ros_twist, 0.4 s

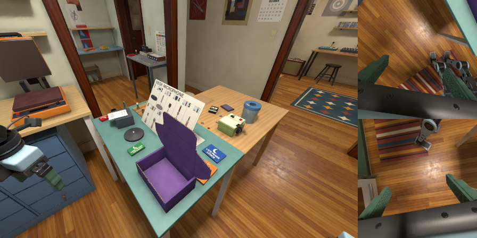R 174 -460 803, -23 30 -92, 78 62 1, 110. L 409 336 1038, 2 -1 -100, -30 -96 0, 110. Base. Head -6 36. Camera 170 -9 1387, 81 -8 -59, -10 -100 0

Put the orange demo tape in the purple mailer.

right_twist: {linear: {x: 0.060, y: 0.013, z: -0.147}, angular: {x: 0.01, y: 0.00, z: 0.01}}
right_gripper: {position: 0.110}
left_twist: {linear: {x: 0.000, y: 0.000, z: 0.000}, angular: {x: 0.00, y: 0.00, z: 0.00}}
left_gripper: {position: 0.110}
cmd_vel: {linear: {x: 0.000, y: 0.000}, angular: {z: 0.000}}
head: {pan: 0.00, tilt: 0.00}
